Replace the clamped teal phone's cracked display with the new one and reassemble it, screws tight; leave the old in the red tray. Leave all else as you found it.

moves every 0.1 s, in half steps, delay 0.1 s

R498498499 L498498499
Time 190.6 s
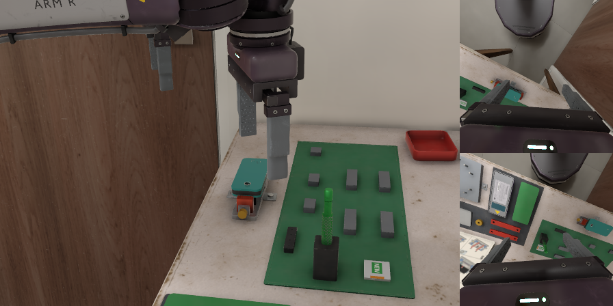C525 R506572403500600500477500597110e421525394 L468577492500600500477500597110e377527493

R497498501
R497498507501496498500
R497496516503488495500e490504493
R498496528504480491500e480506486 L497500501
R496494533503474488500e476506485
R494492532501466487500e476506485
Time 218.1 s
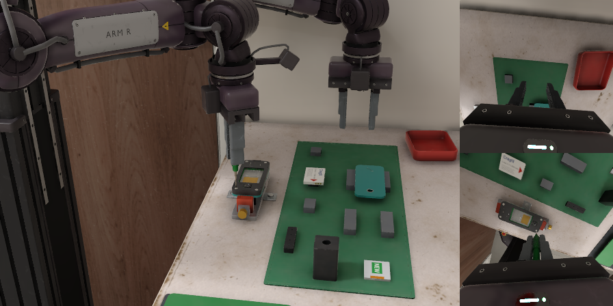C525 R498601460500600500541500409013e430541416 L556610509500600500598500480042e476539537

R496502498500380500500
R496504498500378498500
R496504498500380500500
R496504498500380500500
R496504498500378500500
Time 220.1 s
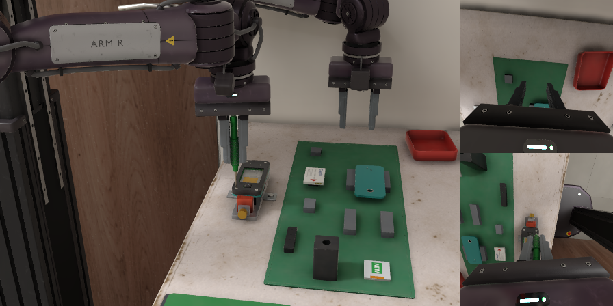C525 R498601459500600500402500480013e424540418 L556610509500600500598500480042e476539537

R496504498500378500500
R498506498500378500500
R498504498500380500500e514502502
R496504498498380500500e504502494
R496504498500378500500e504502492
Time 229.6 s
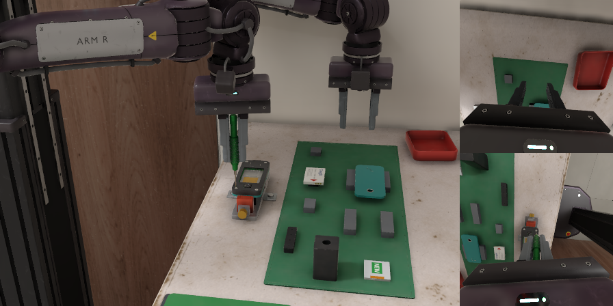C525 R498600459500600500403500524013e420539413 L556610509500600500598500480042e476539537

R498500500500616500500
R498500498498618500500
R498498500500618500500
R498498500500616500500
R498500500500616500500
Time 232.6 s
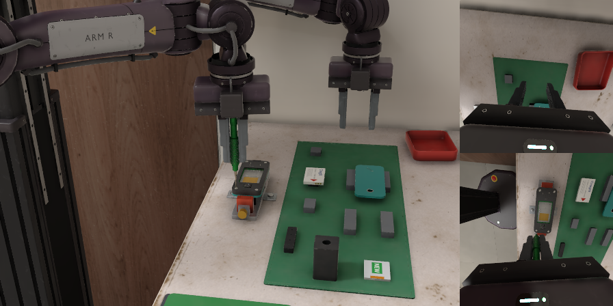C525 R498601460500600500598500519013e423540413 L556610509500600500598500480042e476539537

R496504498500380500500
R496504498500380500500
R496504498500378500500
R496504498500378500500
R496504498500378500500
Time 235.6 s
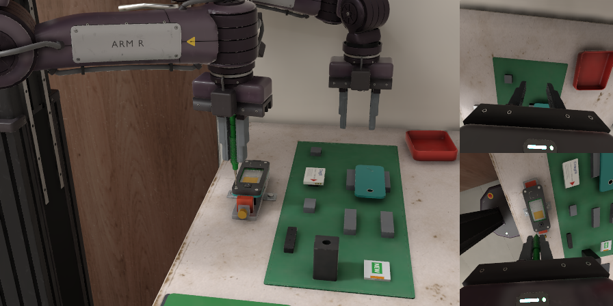C525 R498600460500600500593500463013e427541423 L556610509500600500598500480042e476539537

R496492498e492498510
Re500498502
hold
hold
R502498498500528500500
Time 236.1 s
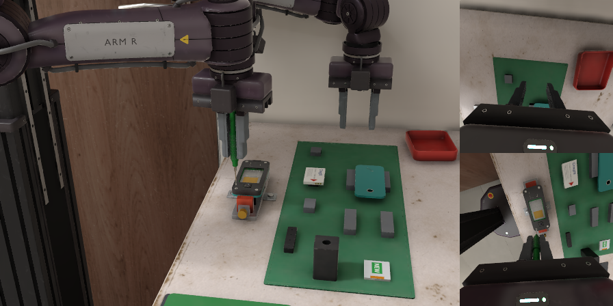C525 R498599459500600500593500463013e426541424 L556610509500600500598500480042e476539537

R504498496500558500500
R508500490500582500500
R514500484500600500500
R522500476500608500500
R530498468500608498500
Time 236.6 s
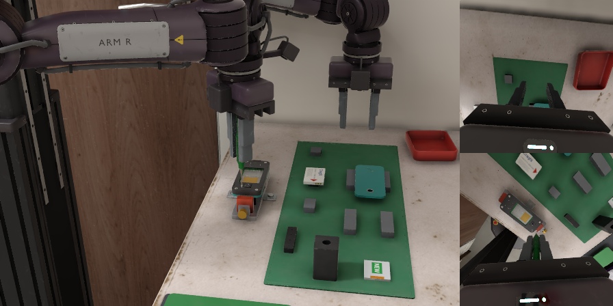C525 R502599456499600500538500407013e424541422 L556610509500600500598500480042e476539537

R536498462500608498500
R542498458500608500500
R542498460500608500500
R538500460498608500500
R534500464498608500500
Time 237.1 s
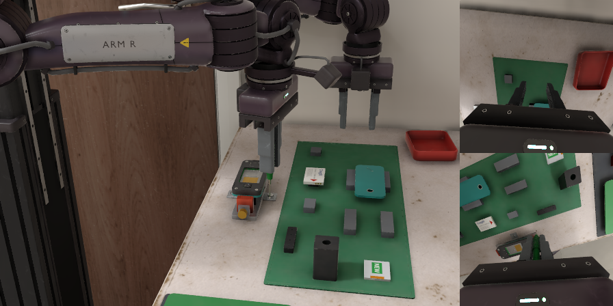C525 R513599445499600500439500421013e427541423 L556610509500600500598500480042e476539537

R532502468498606498500
R522512478500606498500
R510524486500608500500
R504526494500608500500
R500524498498608500500
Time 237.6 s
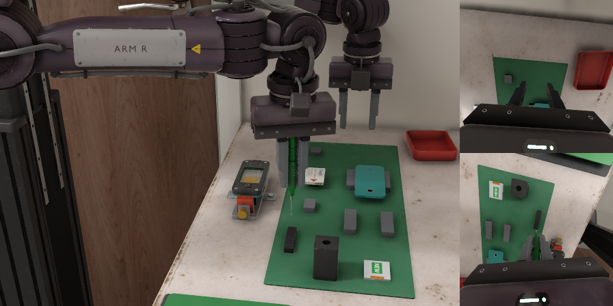C525 R518603440500600500401500512013e430541421 L556610509500600500598500480042e475539537

R496520500500608500500
R496516500500606500500
R496510500500590500500
R500504500500568500500
R498504500500538500500
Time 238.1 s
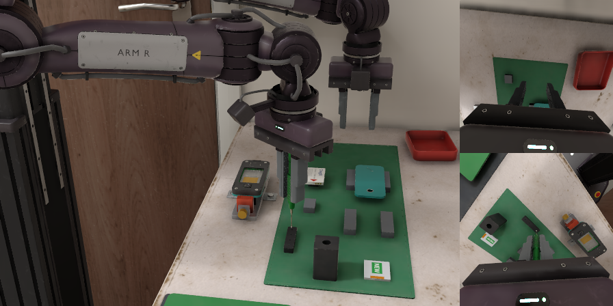C525 R518607440500600500447499585013e430541423 L556610509500600500598500480042e475539537

R498504500
hold
hold
hold
hold
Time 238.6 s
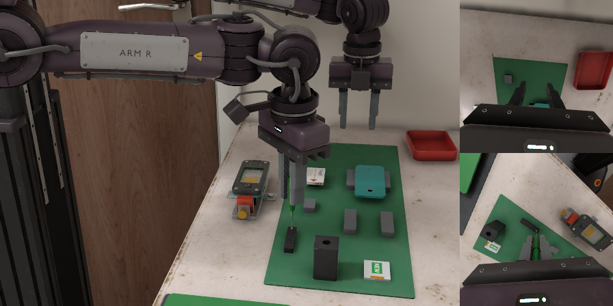C525 R518608440500600500451500587013e431541423 L556610509500600500598500480042e475539537

hold
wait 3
R498500500
R500502500
hold
hold
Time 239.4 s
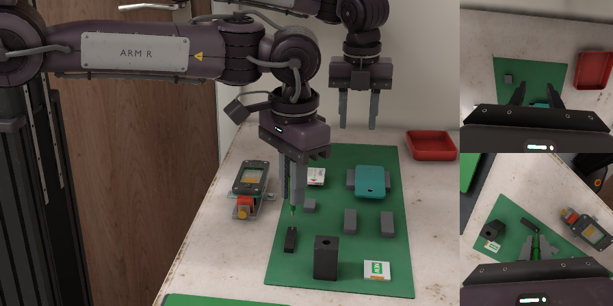C525 R518608440500600500451500587013e431541423 L556610509500600500598500480042e475539537

hold
hold
R498500500
hold
R498500498
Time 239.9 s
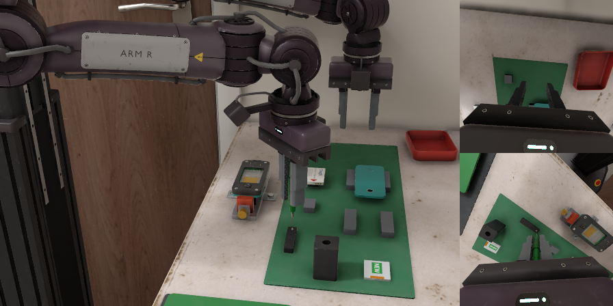C525 R518609440500600500451500587013e431541424 L556610509500600500598500480042e475539537

hold
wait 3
R498500500
R496500500e506500506
R492500502e502500506
R490498502e498498502
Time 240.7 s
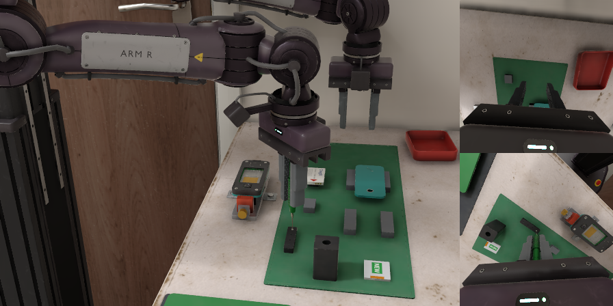C525 R518609440500600500451500587013e431541424 L556610509500600500598500480042e475539537

R490498500
hold
hold
hold
hold
Re500500492
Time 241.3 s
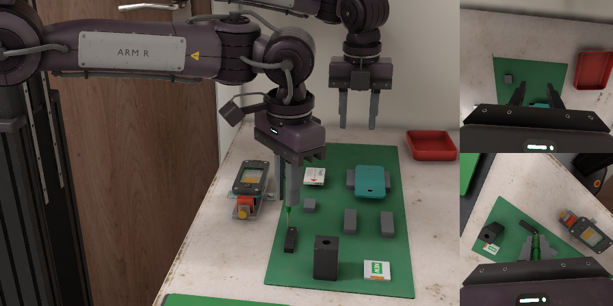C525 R517609440500600500451500587013e430541424 L556610509500600500598500480042e476539537

hold
hold
Re500500490
hold
R498498498
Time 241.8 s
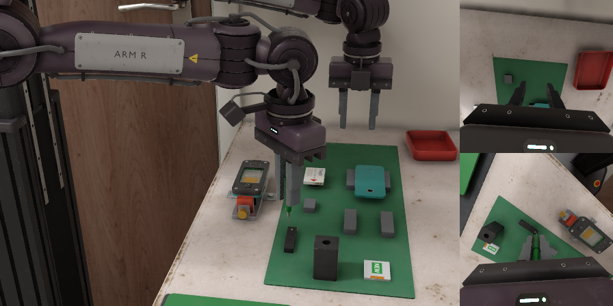C525 R517609440500600500451500587013e429541421 L556610509500600500598500480042e476539537

Re508502494
hold
R498498498
R498494500
R496486500500508500500
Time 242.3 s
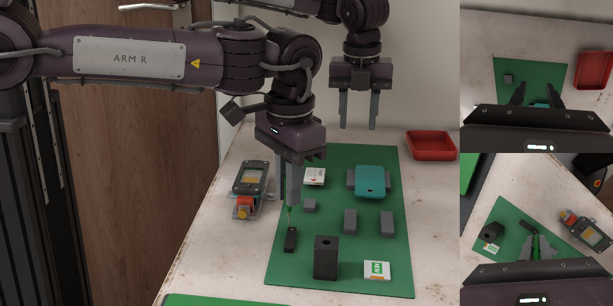C525 R517608440500600500451500587013e430541420 L556610509500600500598500480042e476539537

R496474500500534500500
R498464504500560500500
R496460518498584500500
R492464536498602500500
R490478556500606500500
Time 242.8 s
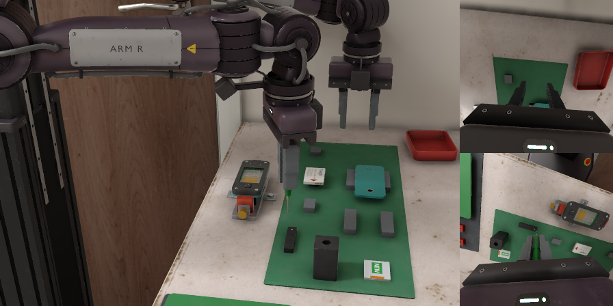C525 R516600443500600500502500600013e429541420 L556610509500600500598500480042e475539537

R488492572500606500500
R486500580500608500500e524500506
R488500578500608500500
R488498574502608500500
R488498568502608498500
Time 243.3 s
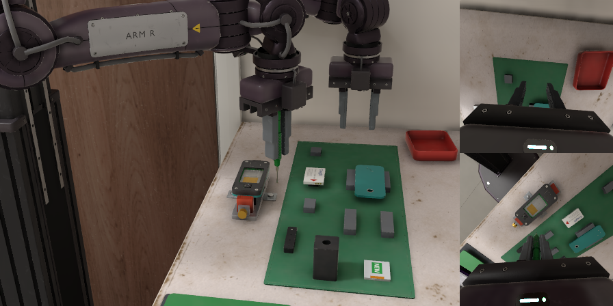C525 R514599463500600500586501550013e436541421 L556610509500600500598500480042e476539537

R488498562500608498500
R488498552500606500500
R490498544500606500500
R492500536500608500500
R494502528500608500500
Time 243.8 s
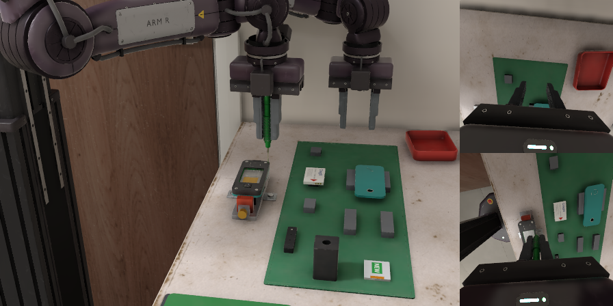C525 R511599478500600500588500452013e444540429 L556610509500600500598500480042e476539537

R496506520500602500500e510496532
R496508510500586500500e498498518
R496508500500562500500e494500510
R498506496500532500500e494500504
R498504498
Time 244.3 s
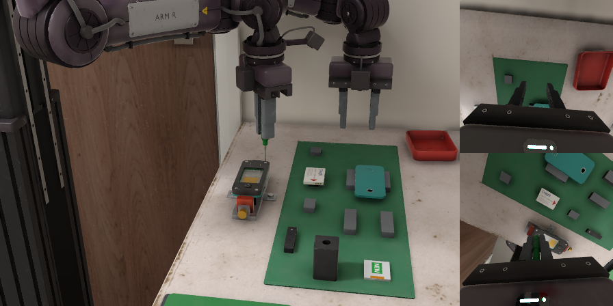C525 R511601482500600500529500404013e444540434 L556610509500600500598500480042e476539537

hold
hold
hold
hold
hold
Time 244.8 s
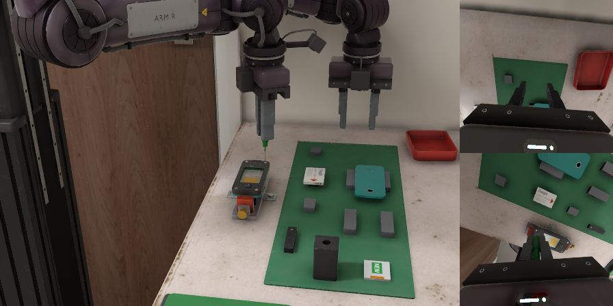C525 R511601482499600499527500404013e444540434 L556610509500600500598500480042e476539537

R498502498502450498500
R498500500502400498500
R498500498500382500500
R498502498500380500500
R496504498502380500500
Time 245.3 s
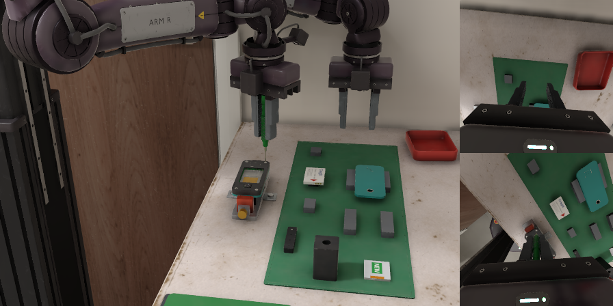C525 R511601482500600500589500454013e442541429 L556610509500600500598500480042e476539537

R496508496500380500500
R496510496500380500500
R496510496500382500500
R496510496500380500500
R496510496500380500500
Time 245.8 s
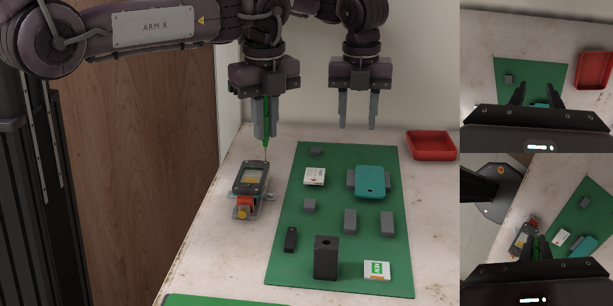C525 R511601482500600500580500560013e440541426 L556610509500600500598500480042e476539537

R496510496500380500500
R496508498498382500500
R496506498498382500500
R498504498500380500500
R498504498500380500500
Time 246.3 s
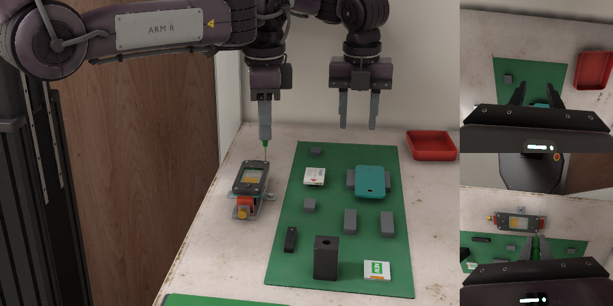C525 R511601482500600500480500598013e441541426 L556610509500600500598500480042e476539537

R498504498500380500500
R498504498500382500500e526498508
R498504498500382500500
R498504498500380500500
R498504498500380500500
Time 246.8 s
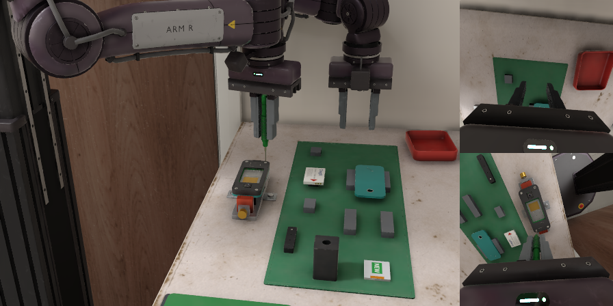C525 R511601482500600500403500524013e446540428 L556610509500600500598500480042e476539537

R498504498500382500500
R498504498500382500500e530494496
R496504498500380500500e514496494
R496504498500380500500e508498492
R496504498500380500500e506500494
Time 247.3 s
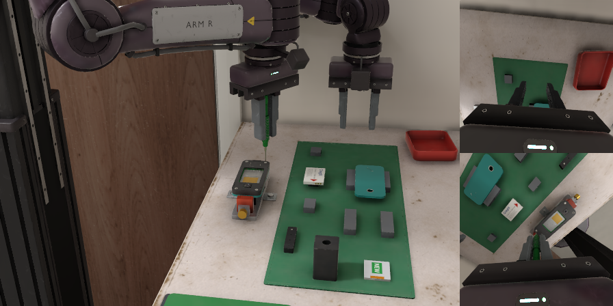C525 R511601482500600500436500423013e451539428 L556610509500600500598500480042e476539537

R496504498500380500500e506500496
R496504498500380500500e506500496
R498504498500382502500e502500498
R498504498500380502500e502500498
R496504498500380500500e506500494
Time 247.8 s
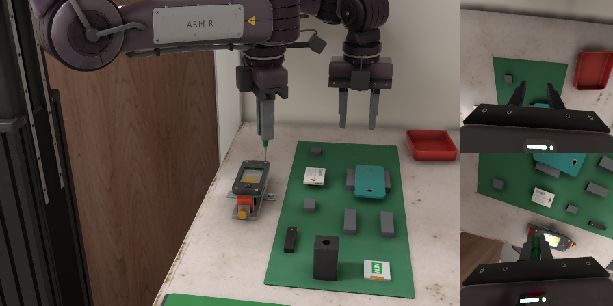C525 R511601482500600500542500409013e451539429 L556610509500600500598500480042e476539537

R496504498500380500500e506500494
R496504498500392500500e510498496
R498500498500448500500
R498496498502514500500
R498496498500568500500
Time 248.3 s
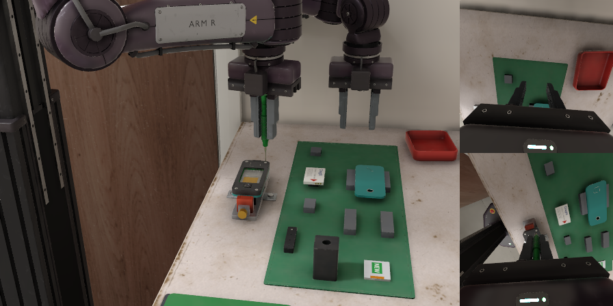C525 R511601482500600500587500450013e451539429 L556610509500600500598500480042e476539537

R498496498500602500500
R498496500500616500500
R498498498500616500500
R498500498500616498500
R498500498500618498500
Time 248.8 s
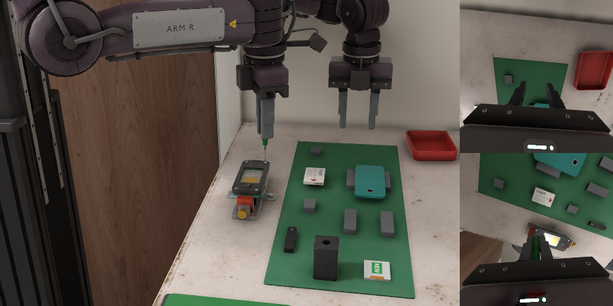C525 R511601482500600500499500400013e444541428 L556610509500600500598500480042e475539537

R500498500500618500500
R498498498500616500500
R496498500500616500500
R498498498500618498500
R500500498498618500500
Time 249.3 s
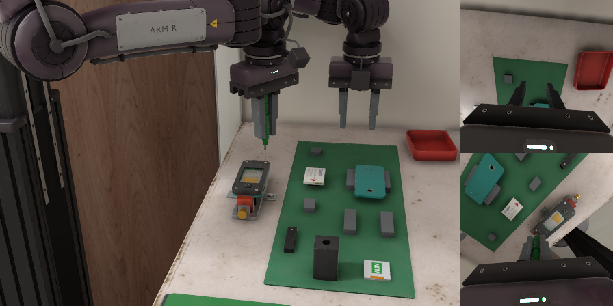C525 R511600482500600500409500458013e440541426 L556610509500600500598500480042e475539537

R498500498500616500500
R498498500500616500500
R498500498500618500500
R498498500500618500500
R498498498500616500500
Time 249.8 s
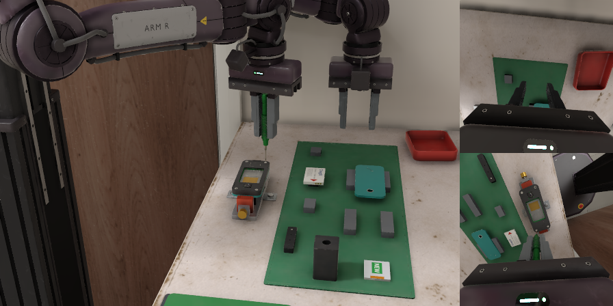C525 R511600482500600500423500564013e440541427 L556610509500600500598500480042e476539537

R498498498500616500500e514496516
R498500498500618500500
R498498500498618500500
R498498498498618500500
R498498500500618500500
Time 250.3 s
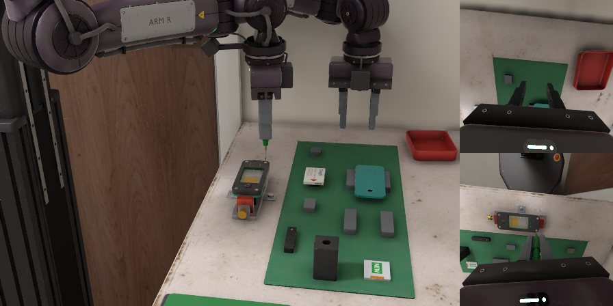C525 R511600482500600500524500597013e443540431 L556610509500600500598500480042e476539537

R498498498500616500500e508496522
R498498498500616500500e506498512
R498500498500616500500e502500504
R498500498500618500500e500500500
R498498498500618500500e500500500
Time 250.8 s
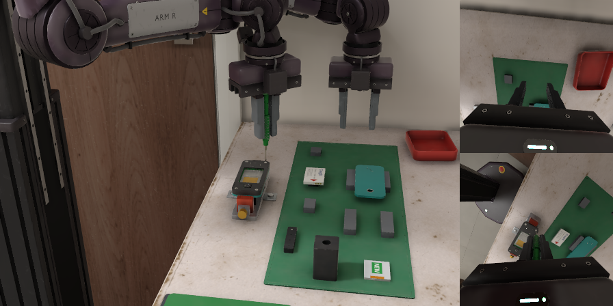C525 R511601482500600500598500521013e444540434 L556610509500600500598500480042e476539537

R498498500500618498500e500500502
R496498500500618498500e500500502
R496498498500618500500e500500502
R498500498500616500500e502500502
R498502498500602500500e498500502
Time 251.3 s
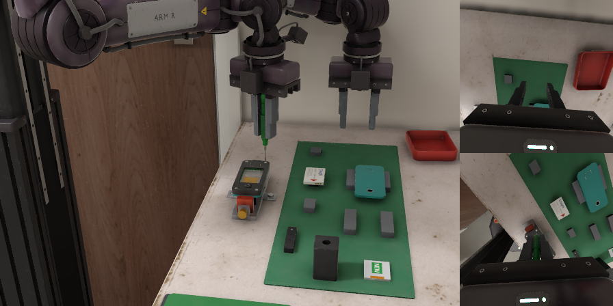C525 R511601482500600500562500421013e444540434 L556610509500600500598500480042e476539537

R498502498500580500500e496500502
R498502498500546500500
hold
hold
R498502498500450500500
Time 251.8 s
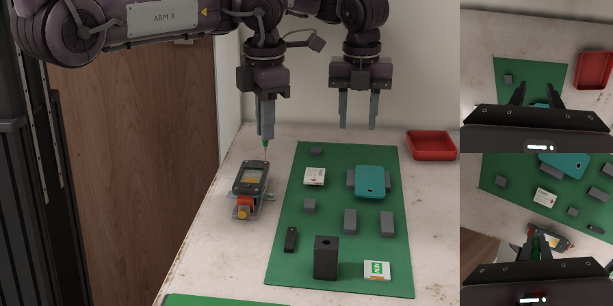C525 R511601482500600500528500404013e444540434 L556610509500600500598500480042e476539537

R498502498500400500500
R496502498502382500500
R496504498502380500500
R496504498500380500500
R496504498500380500500
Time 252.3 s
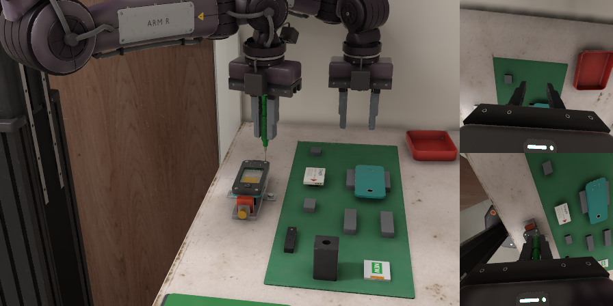C525 R511601482500600500597500474013e441541428 L556610509500600500598500480042e476539537

R496504498500378500500
R496504498500378500500
R498504496500380500500
R498504496502380500500
R498504498500378500500
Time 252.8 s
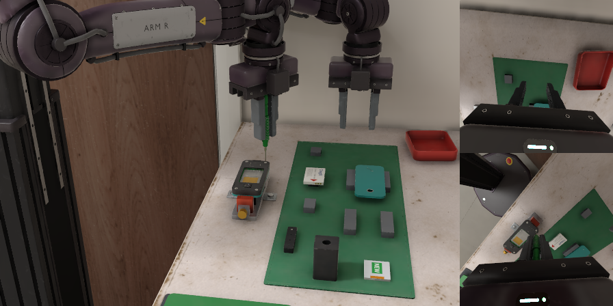C525 R511601482500600500565500576013e440541426 L556610509500600500598500480042e476539537

R498504498500380500500
R498504498500380500500
R496504498500380500500
R496504498500380500500
R498504498500380500500e524498508
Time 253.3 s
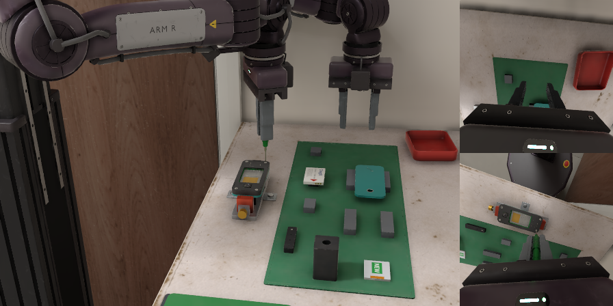C525 R511601482500600500459500591013e441541426 L556610509500600500598500480042e476539537

R498504498500378500500
R498504498500378500500
R498504498500380500500
R498504498500380500500
R496504498500380500500
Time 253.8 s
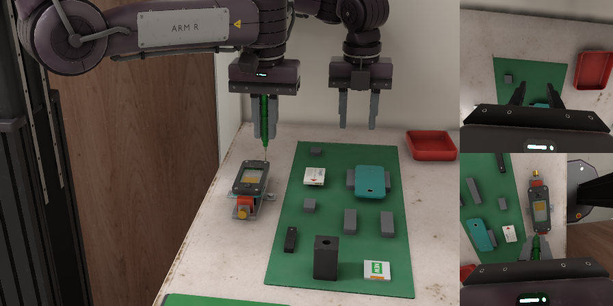C525 R511601482500600500400500502013e448540428 L556610509500600500598500480042e476539537

R496504498500380500500e528494498
R496504498500380500500e512498496
R496504498500378500500e504500496
R496504498500378500500e506500494
R496504498500380500500e504500496
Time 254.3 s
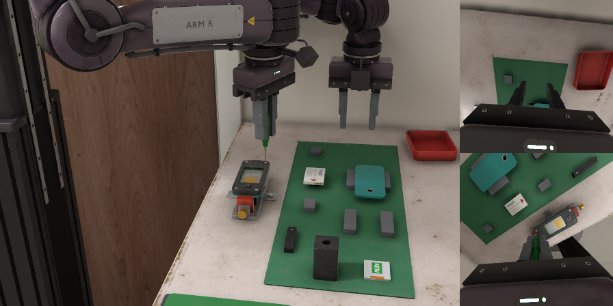C525 R511601482500600500455500411013e451539428 L556610509500600500598500480042e476539537

R496504498500380500500e504500496
R496504498500380500500e504500496
R496504498500378500500e504498496
R496504498500378500500e504498496
R496504498500378500500e506498496
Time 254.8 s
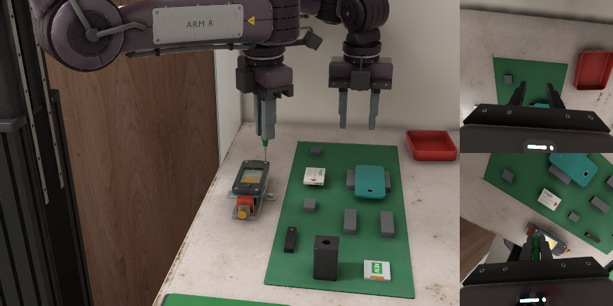C525 R511601482501600500561499421013e452539428 L556610509500600500598500480042e476539537

R498504498500390500500e506498498
R498500498500446500500
R498496498500512500500
R498496498500566500500
R498496500500602500500
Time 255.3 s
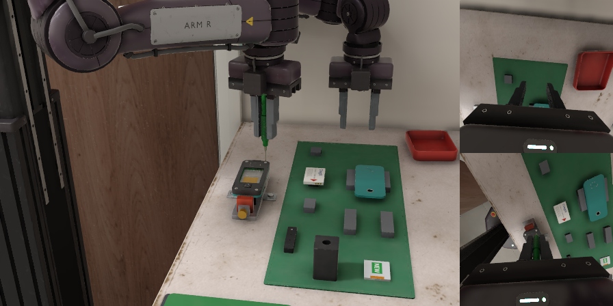C525 R511601482500600500577500437013e449540429 L556610509500600500598500480042e476539537

R498498498500616500500
R498498498500618498500
R498498498500616498500
R498498500500616500500
R498500498500618500500
